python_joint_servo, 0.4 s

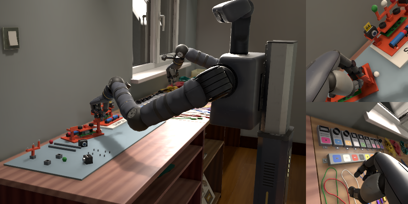R joints 64 66 -45 93 47 -92 49, 572 -499 210, -4 -8 -100, 81 -59 1, 13, tips 15 27 124, 15 66 126, 7 44 74, -10 40 66, -22 39 60. L joints 58 4 -45 68 20 -72 33, 710 10 95, 10 -4 -99, -98 15 -11, 0, tips 15 -41 124, 24 -53 125, 5 -54 125, -10 -43 56, -22 -42 51. Torso joints 609. Base. Camera -346 1424 551, 47 -86 -21, -88 -48 2
right.servo_j([1.116, 1.151, -0.789, 1.624, 0.813, -1.598, 0.849])
right.gripper.move(0.013)
right.move_thumb(0.015, 0.027, 0.124)
right.move_index(0.015, 0.066, 0.126)
right.move_middle(0.007, 0.044, 0.074)
right.move_ring(-0.010, 0.040, 0.066)
right.move_little(-0.022, 0.039, 0.060)
left.servo_j([1.014, 0.072, -0.779, 1.183, 0.344, -1.257, 0.576])
left.gripper.move(0.000)
left.move_thumb(0.015, -0.041, 0.124)
left.move_index(0.024, -0.053, 0.125)
left.move_middle(0.005, -0.054, 0.125)
left.move_ring(-0.010, -0.043, 0.056)
left.move_little(-0.022, -0.042, 0.051)
torso.move(0.609)
base.move(0.000, 0.000, 0.000)

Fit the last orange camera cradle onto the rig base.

right.servo_j([1.117, 1.148, -0.790, 1.620, 0.812, -1.597, 0.847])
right.gripper.move(0.012)
right.move_middle(0.006, 0.044, 0.074)
right.move_little(-0.021, 0.039, 0.060)
left.servo_j([1.000, 0.069, -0.783, 1.167, 0.336, -1.232, 0.576])
left.move_thumb(0.018, -0.061, 0.114)
left.move_index(0.021, -0.042, 0.121)
left.move_middle(0.005, -0.043, 0.119)
